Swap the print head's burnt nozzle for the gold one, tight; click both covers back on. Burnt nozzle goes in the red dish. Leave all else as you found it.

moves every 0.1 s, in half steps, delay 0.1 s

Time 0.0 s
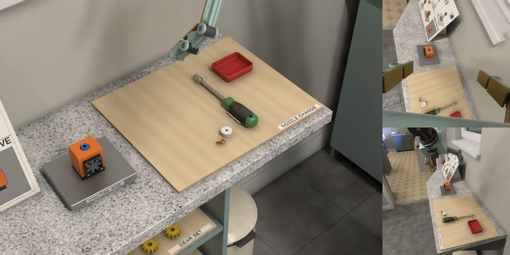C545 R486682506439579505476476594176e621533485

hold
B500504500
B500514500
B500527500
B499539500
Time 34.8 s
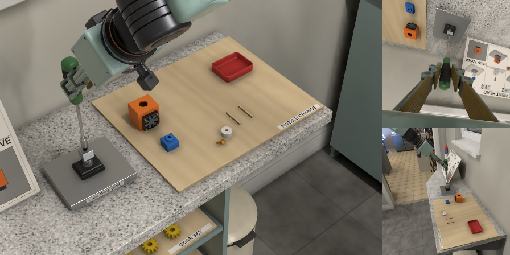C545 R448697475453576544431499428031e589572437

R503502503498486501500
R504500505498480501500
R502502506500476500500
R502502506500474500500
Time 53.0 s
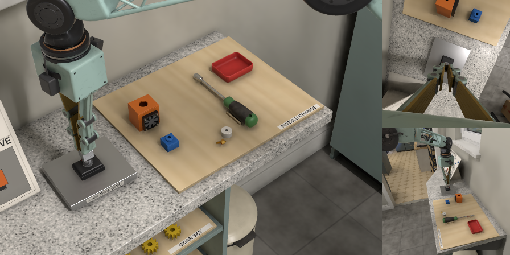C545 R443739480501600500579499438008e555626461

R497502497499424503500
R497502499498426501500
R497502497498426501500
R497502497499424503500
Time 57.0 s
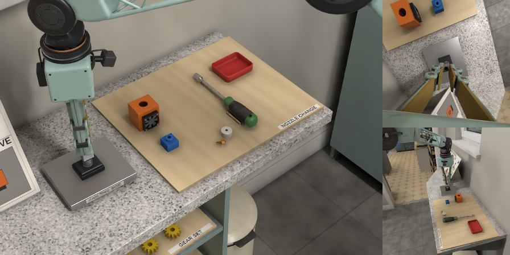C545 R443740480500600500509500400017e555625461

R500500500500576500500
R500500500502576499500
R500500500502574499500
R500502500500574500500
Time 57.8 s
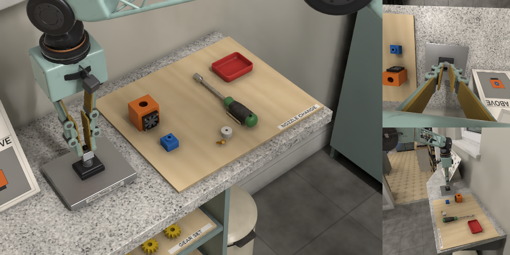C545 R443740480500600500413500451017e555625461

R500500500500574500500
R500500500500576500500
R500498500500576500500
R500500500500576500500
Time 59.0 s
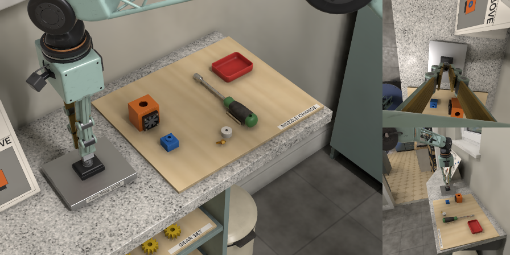C545 R443739480500600499444500583017e556625461

R500500500500498500483
hold
hold
hold
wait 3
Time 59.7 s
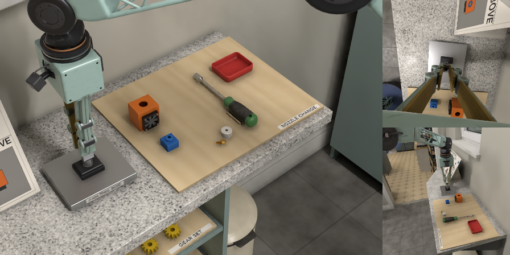C545 R443739480500600499444500583017e555625461

hold
R500500500500498500500
R500500500500480500500
R500500500500458500500
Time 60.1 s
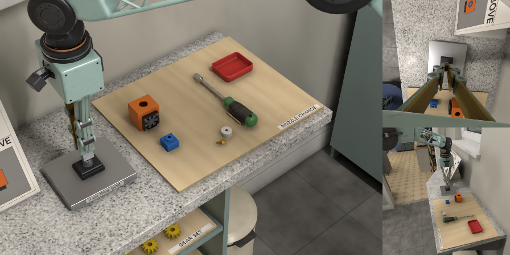C545 R443739480500600500443500582008e556624461

R500500500500440500500
R500500500500430500500
R498500501500426500500
R498500501500426500500
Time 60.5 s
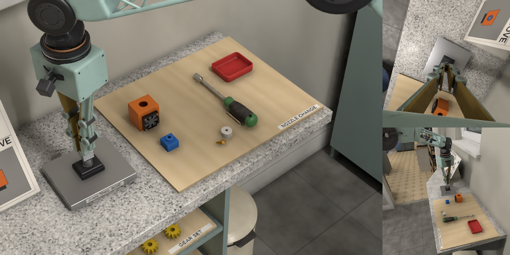C545 R443739480500600500415500552008e555625461

R498500501500426500500
R498500501501424502500
R498500501501424502500
R498500501498424501500
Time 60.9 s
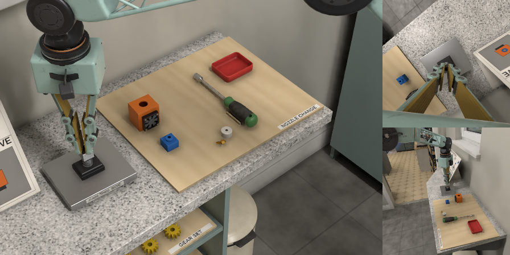C545 R443739479500600500400500498008e555625461

R496500501500424500500
R496500501500426500500
R496500501501426502500
R496500501499424503500
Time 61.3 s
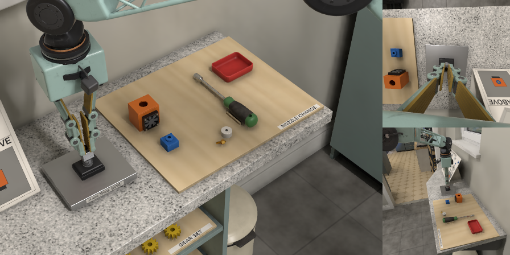C545 R443739480501600500418501443008e555625461

R496500501499424503500
R496500501501426502500
R496500500501426502500
R496500500499424503500
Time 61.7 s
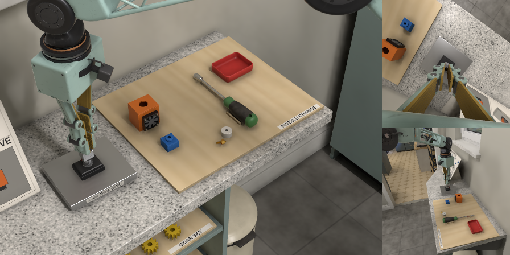C545 R443739480501600500462500408008e555625461

R496502500499424503500
R496502500501424502500
R496502500501426502500
R496502500500426500500
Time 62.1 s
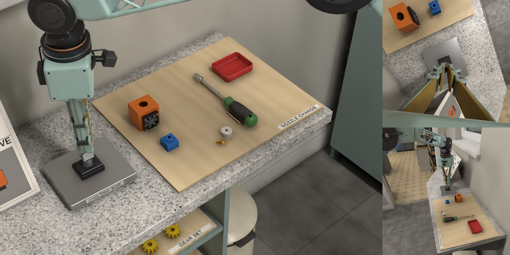C545 R444739480500600500519500402008e555625461

R496502500499426503500
R496502500499424503500
R495502498499424503500
R497502497500424500500
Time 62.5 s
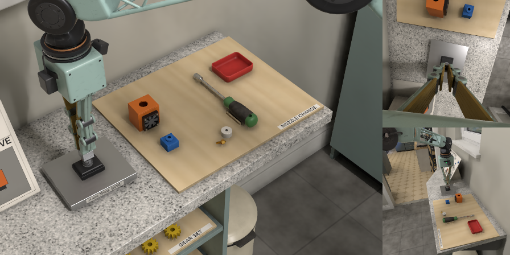C545 R443739480500600500569500428008e555625461

R497502497499424503500
R497502497499426503500
R497502497498426501500
R497502497500424500500
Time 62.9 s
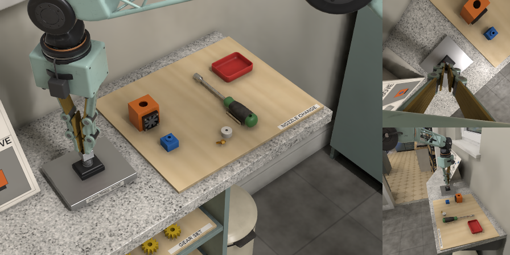C545 R443739480500600500597500477008e556625461

R497502497498424501500
R499502496499424503500
R499502496498426501500
R499502496498426501500
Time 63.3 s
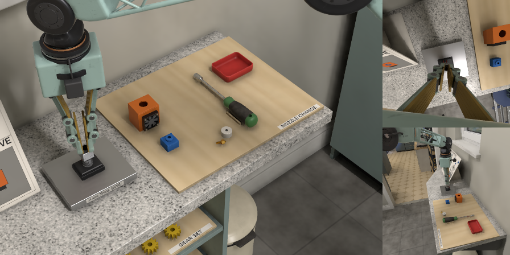C545 R443739480500600500594500534008e555625461

R499502498498424501500
R499502498498426501500
R499502498500440500500
R499502498500458500500
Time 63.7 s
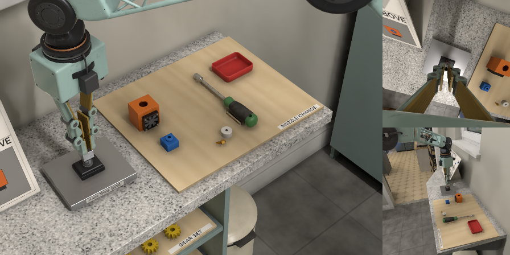C545 R443739480500600500561500579008e555625461

R499502498498478501500
R499502498
R499502498500500500500
hold
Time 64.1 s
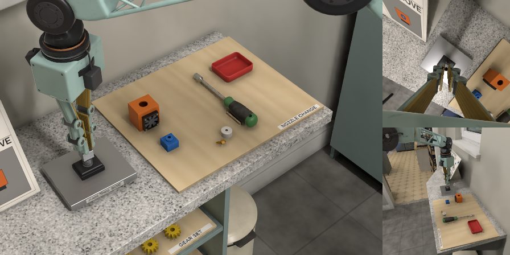C545 R443739480501600499544500590008e555626461

hold
R499502498499500498510
R499502498499500498508
hold
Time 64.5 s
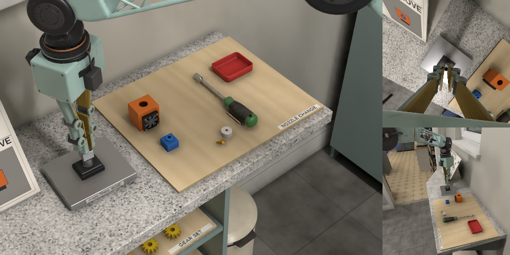C545 R443739480500600500543500590008e555625461

R500502500498502501500
R500500500499504503500
R501498502500522500500
R500498500500542500500
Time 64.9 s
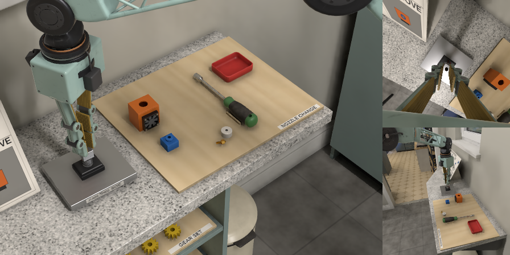C545 R443740480500600500545500590017e555625461

R500500500500560500500
R502500499500570500500
R500502500500574500500
R500500500502576499500
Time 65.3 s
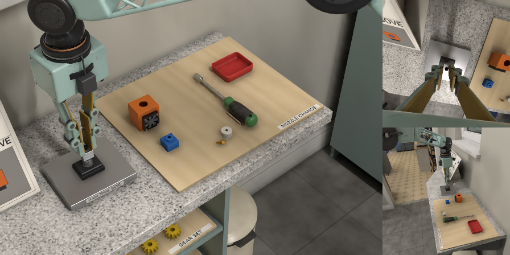C545 R443739480500600499577500564017e556625461

R500498500501576497500
R499500498499576498500
R500502500500576500500
R500500500500574500500
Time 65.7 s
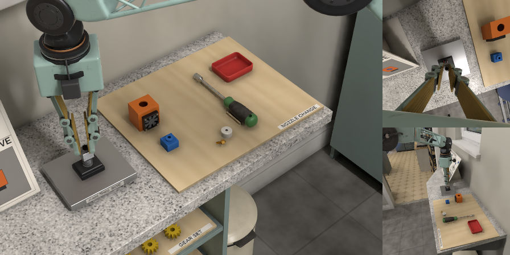C545 R443740480501600500599499511017e555625461

R500500500500574500500
R501500502500576500500
R500500500502576499500
R500500500502574499500
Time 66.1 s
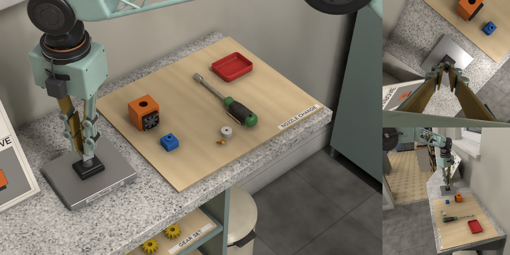C545 R443740480500600499589500455017e555625461

R499502498500574500500
R500498500500576500500
R500498500500576500500
R500500500500574500500
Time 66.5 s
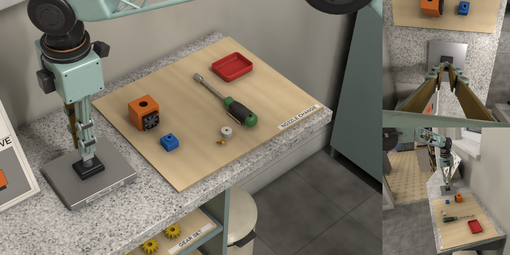C545 R443739480500600500550500414017e555625461

R500500500500574500500
R500500500499576498500
R500500500499576498500
R500500500500574500500
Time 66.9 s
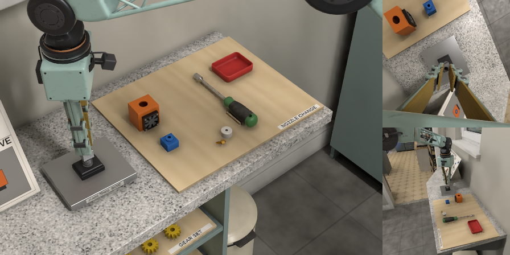C545 R443739480500600500495500400017e555625461

R500500500500576500500
R500500500500576500500
R500502500502576499500
R500500500502574499500
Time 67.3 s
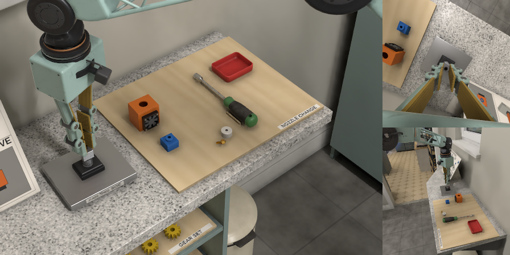C545 R443739480500600499441500419017e555625461

R500500500500574500500
R500500500500576500500
R500500500500576500500
R500500500500576500500
